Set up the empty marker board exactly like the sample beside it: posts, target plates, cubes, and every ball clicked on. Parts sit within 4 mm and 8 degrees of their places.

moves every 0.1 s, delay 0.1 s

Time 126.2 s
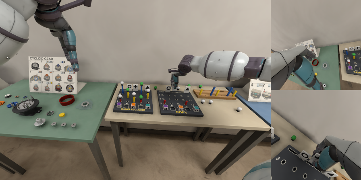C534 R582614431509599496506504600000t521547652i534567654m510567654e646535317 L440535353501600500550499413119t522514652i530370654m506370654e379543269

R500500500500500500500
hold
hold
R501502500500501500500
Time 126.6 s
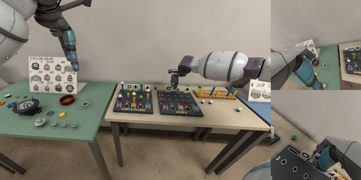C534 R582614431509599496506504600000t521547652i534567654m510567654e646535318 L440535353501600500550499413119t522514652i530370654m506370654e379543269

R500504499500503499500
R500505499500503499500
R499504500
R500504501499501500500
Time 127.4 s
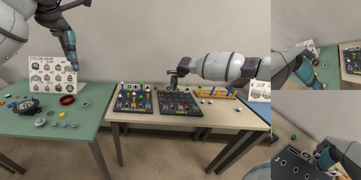C534 R581617431510599496510503599000t521547652i534567654m510568654e644534319 L440535353501600500550499413119t522514652i530370654m506370654e379543269

R498503497505500500500
R500503496505500501500
R502504497505500503500
R502505498504500504500
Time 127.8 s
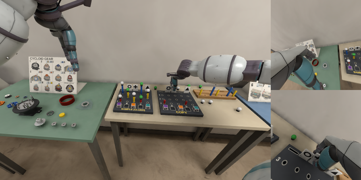C534 R582619430507600504510496599000t521547652i534567654m510568654e647536316 L440535353501600500550499413119t522514652i530370654m506370654e379543269

R503505498503500505500
R503505498503500505500
R503504498503500505500
hold
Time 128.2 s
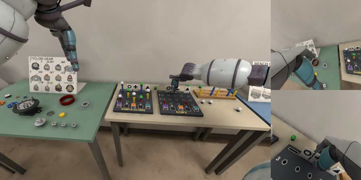C534 R582620429501600507511493599000t521547652i534567654m510568654e650539312 L440535353501600500550499413119t522514652i530370654m506370654e379543269

R500501499
hold
hold
R501501500t501513496i498493498m499493497
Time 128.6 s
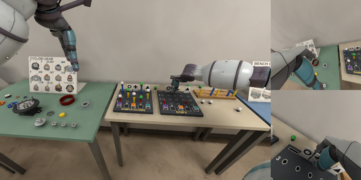C534 R582621429501600508511492599000t521548652i534567654m510568654e651540312 L440535353501600500550499413119t522514652i530370654m506370654e379543269

R501501500t500503499i500498499m500498499
R500501500t500499500i500501500m500501500
hold
Ri500501500m500501500
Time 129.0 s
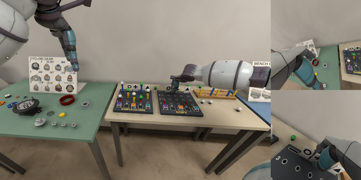C534 R582621429501600508511492599003t521545653i534568655m510569654e650540312 L440535353501600500550499413119t522514652i530370654m506370654e379543269

Rt500499500i500501500m500501500
Rt500497500i500504500m500504500
R500498500t500493500i500508500m500508500
R500488500m500506500
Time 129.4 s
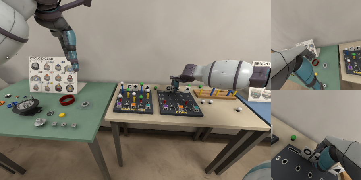C534 R582621429501600508511492599011t521542653i534573654m510574654e651540312 L440535353501600500550499413119t522514652i530370654m506370654e379543269

R501476500t500497500
R506464499t500500501m499501500
R513459497t500500501
R528468494i499501500
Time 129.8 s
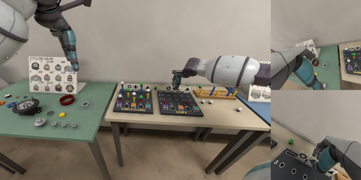C534 R587605429500600508511492599018t521539653i534577655m509577654e654541308 L440535353501600500550499413119t522514652i530370654m506370654e379543269

R543482491499499500500
R552492489
R554495489499499500500e517522468
R553498489499499500500
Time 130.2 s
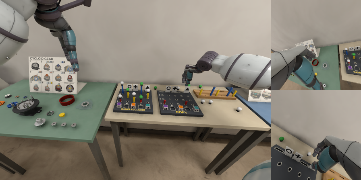C534 R608601424500600507509493599018t521539654i533578655m509577654e661551294 L440535353501600500550499413119t522514652i530370654m506370654e378543269

R552498489499499500500
R551500489499499500500
R546505490499499500500
R532512493
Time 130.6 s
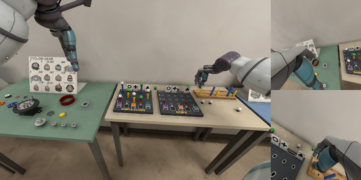C534 R629603419499600506508494600018t521539654i533578655m509577654e666560283 L440535354501600500550499413119t522514652i530370654m506370654e378543269

R515515497
R505511499
hold
hold
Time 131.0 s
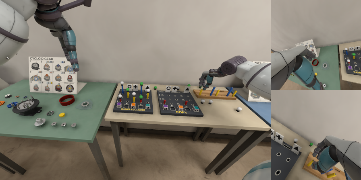C534 R632606418500600505508495600018t521539654i533578655m509577654e666562280 L440535353501600500550499413119t522514652i530370654m506370654e379543269

hold
R500510501e500496502
R500519501t500503500i500498500m500499500
R500521500t500506500i500495500m500496500
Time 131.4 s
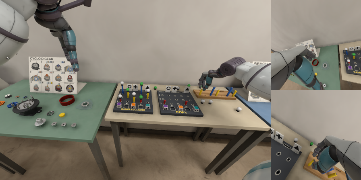C534 R631611419500600505508495600016t521540654i533577655m509577654e666561281 L440535354501600500550499413119t522514652i530370654m506370654e379543269

R500518500t500506500m500496500
R500511500t500506500i500495500m500495500
R500503500t500505500i500495500m500495500
Rt500505500i500495500m500495500
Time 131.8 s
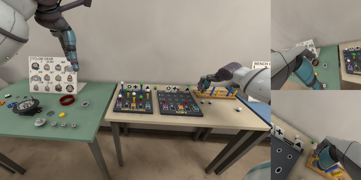C534 R631615419500600506508495600005t521546654i533571655m509571655e666561280 L440535354501600500550499413119t522514652i530370654m506370654e379543269

Rt500502500i500498500m500499500
Rt501506498i500498499m500499499
R500499500t501510496i499497498m500497498
R500491500t501512496i499495498m500495497
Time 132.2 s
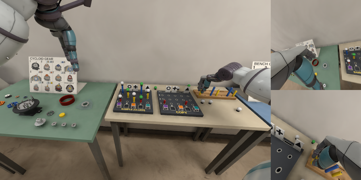C534 R631615418500600505508495600002t522548653i534570655m509571655e666561280 L440535354501600500550499413119t522514652i530370654m506370654e379543269

R498482499
R486479497
R473480494
R461485492e498491509
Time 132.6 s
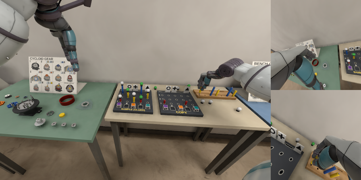C534 R626607417500600506508494600001t522549653i534570655m509570654e666561281 L440535354501600500550499413119t522514652i530370654m506370654e378543269

R453491490
R450496489
R449498489
R449499489
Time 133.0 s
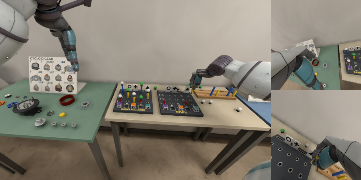C534 R605604413500600506508494600001t522549653i534570655m509570654e665557286 L440535353501600500550499413119t522514652i530370654m506370654e379543269

R449500489
R449500489
R450502489
R451504489
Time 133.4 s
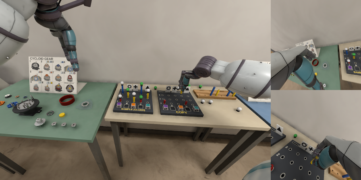C534 R580605407500600506508494600001t522549653i534570655m509570654e661551295 L440535353501600500550499413119t522514652i530370654m506370654e379543269

R455505490
R469509493
R483513496
R493509499
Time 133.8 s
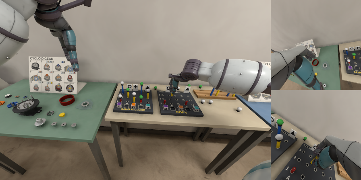C534 R568609405500600506508494600001t522549653i534570655m509570654e657545303 L440535353501600500550499413119t522514652i530370654m506370654e379543269

hold
hold
hold
R500501499
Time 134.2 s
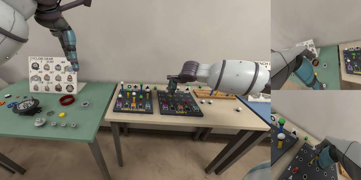C534 R568609405500600506508495600001t522549653i534570655m509570654e656545304 L440535353501600500550499413119t522514652i530370654m506370654e379543269

R500503499
R500505499501500501500
R500505500
R500505500
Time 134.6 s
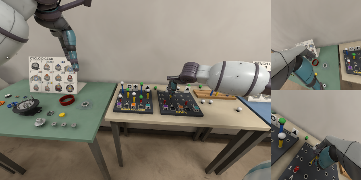C534 R568611405499600506508494600001t522549653i534570655m509570654e657545303 L440535353501600500550499413119t522514652i530370654m506370654e379543269

R500505500
R500506500501500500500
R501506499
R501506499501500501500
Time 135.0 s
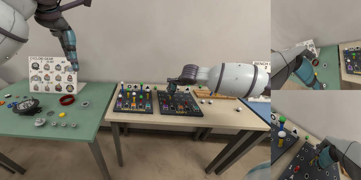C534 R568613404499600507508493599001t522549653i534570655m509570654e657545303 L440535353501600500550499413119t522514652i530370654m506370654e379543269

R500506500
R500504500
hold
hold
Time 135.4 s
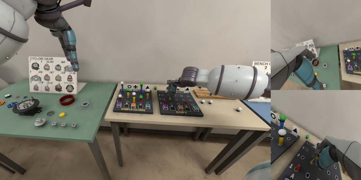C534 R568615404498600508508492599001t522549653i534570655m509570654e657546302 L440535353501600500550499413119t522514652i530370654m506370654e379543269

hold
R500501500t501507497i499496498m500497498
Rt500498499i499502500m500502500
Rt500490500i500508500m500508500
Rt500488501i500509500m500509501
Rt500489501i500508500m500508501
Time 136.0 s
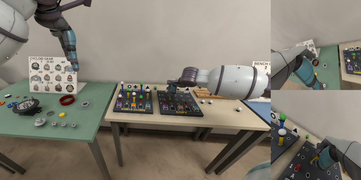C534 R568615404498600508508492599016t522541653i534577654m509577654e657546302 L440535353501600500550499413119t522514652i530370654m506370654e379543269

Rt500495500i500504500m500503500
Ri500501500
hold
R500499500
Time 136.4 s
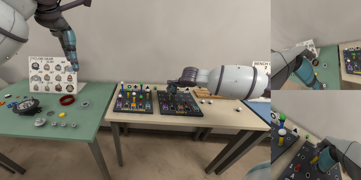C534 R568615404498600508508492599024t522536653i534580654m509580654e657546302 L440535353501600500550499413119t522514652i530370654m506370654e379543269

R500496500
R500487500
R502478500t500501500i500499500m500499500
R514473502m500500501
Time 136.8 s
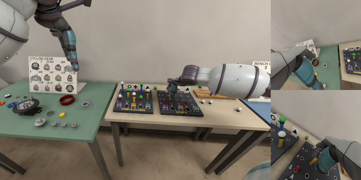C534 R569608404498600508508492599023t522536653i534580654m509580654e658546301 L440535353501600500550499413119t522514652i530370654m506370654e379543269

R529474503t500505499i500498500m500498500e511510481
R541480505t500502500i500498500m500498500e512514476
R548489506499500500500t500502500i500499500
R551493507t500498501i500499500
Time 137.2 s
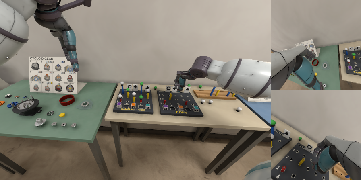C534 R587601407498600507508493599018t522539653i534578654m509578654e663553292 L440535354501600500550499413119t522514652i530370654m506370654e379543269

R551495507t500501500i500499500m500499500
R551496507500500499500t499500500
R551496506
R551496506e505509483
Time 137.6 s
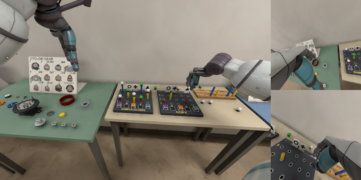C534 R606599409498600507507493599018t521539653i534577654m509577654e666561282 L440535353501600500550499413119t522514652i530370654m506370654e379543269

R551497507499500499500
R551496507t500499500
R551496507
R552497506
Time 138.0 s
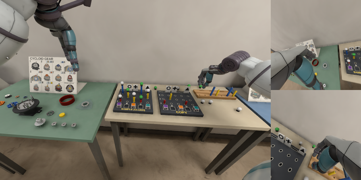C534 R632597412499600506507494600018t521538653i534577654m509577654e667564276 L440535353501600500550499413119t522514652i530370654m506370654e379543269

R551497506e502502493
R551500506
R550502507500501499500
R547509507
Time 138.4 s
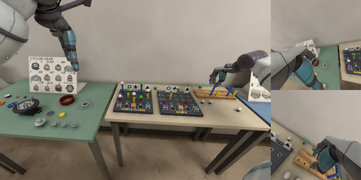C534 R654598415499600506508495600019t521538653i534577654m509577654e668565274 L440535353501600500550500413119t522514652i530370654m506370654e379543269

R540516506500500499500
R525521503
R509520501
R501512500
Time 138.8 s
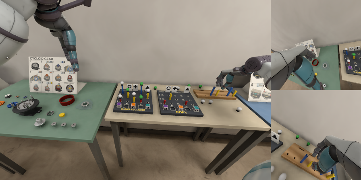C534 R663606416499600505508495600019t521538653i534577654m509577654e667567274 L440535353501600500550499413119t522514652i530370654m506370654e378543269

hold
hold
hold
R500509500e501497499
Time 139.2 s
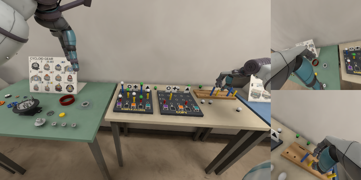C534 R663606416500600506508494600019t521538653i534577654m509577654e668567274 L440535353501600500550499413119t522514652i530370654m506370654e379543269

R500518500t500501500i500499500m500499500
R500521500t500504500i500496500m500495500
R501519500i500496500
R501511500t500504500i500495500m500495500
